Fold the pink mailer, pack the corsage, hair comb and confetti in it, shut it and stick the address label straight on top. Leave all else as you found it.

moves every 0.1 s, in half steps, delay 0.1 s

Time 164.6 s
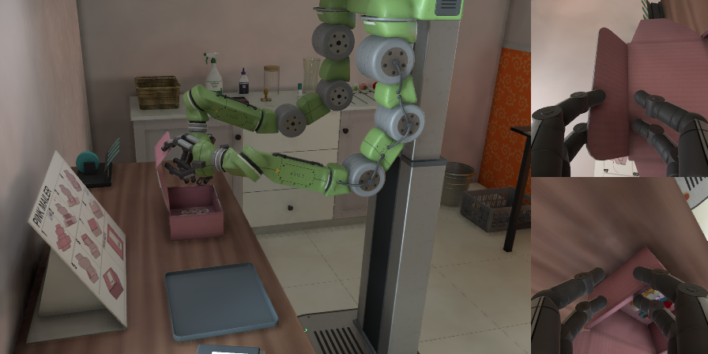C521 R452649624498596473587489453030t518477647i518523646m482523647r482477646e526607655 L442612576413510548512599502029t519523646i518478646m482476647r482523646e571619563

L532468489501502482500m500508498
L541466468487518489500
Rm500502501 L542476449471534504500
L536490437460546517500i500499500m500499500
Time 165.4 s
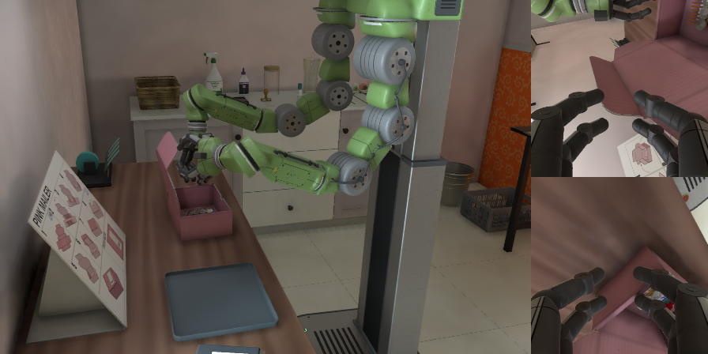C521 R451646626498597474588489453030t518477647i518523646m482525648r482477646e526606656 L456608557439527575490591459031t519523646i518476647m482478646r482523646e556614551

R473430534490490503500m500498499 L513504446454552531500
R456432537481484501500 L489508454452552530500
R442442535475476503500m500498499 L466514463454550529500
R433446534471474504500 L449518471454550529500
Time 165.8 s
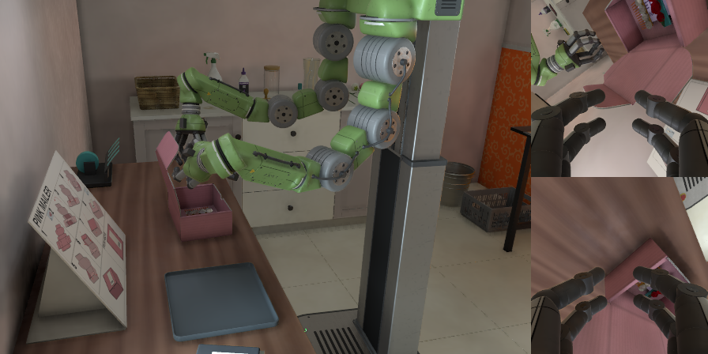C521 R443633632500593462593486465030t518477646i518523646m482524647r482477646e516598660 L455610547461542582453567443032t519524646i518476646m482476646r482523646e540604538

R432448532471474504500t500499500i500501500m500500499r500499500 L444520474454550529500
R432452525469472505500 L443516477454548529500
R429458515469472505500m500501500 L446516477455548530500
R427472499469474505500 L449516478455546530500
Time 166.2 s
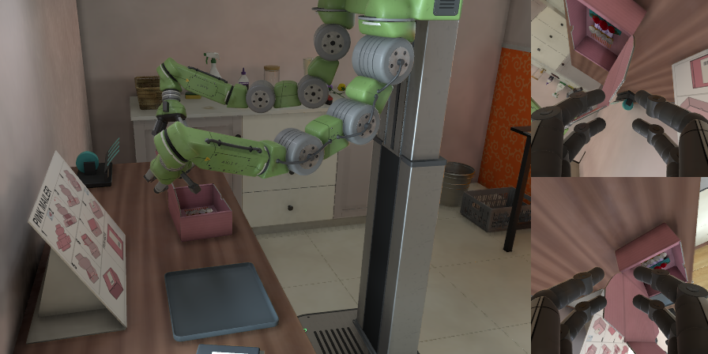C521 R427623636508582443598483489032t518476647i518524646m482523646r482476646e498586666 L443615541480561576421536450032t519524646i518476646m482476646r482523646e522590532

R428486483472478506500 L452516478458544528500
R459506468484486505500 L468526501471528518500
R498524457 L491538529486510508500
R522536449500500503500 L509546546
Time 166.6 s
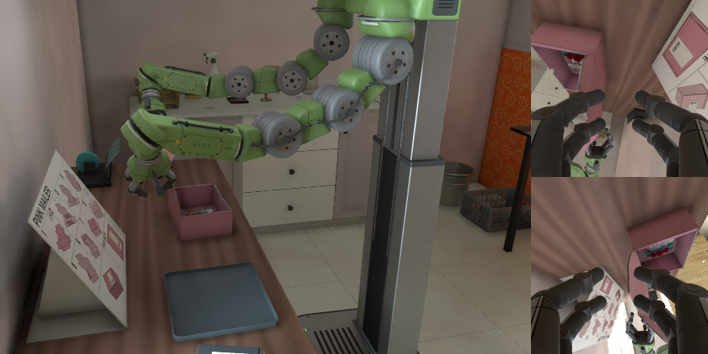C521 R418624630514574434599484503032t518476647i518524646m482524647r482476646e487580667 L436622541487574566408516464032t519524646i518476646m482476646r482523646e514585533

R528534450 L513542548
R524528458 L509538540
R518524467 L505530534
R510514480 L503518520500500500500
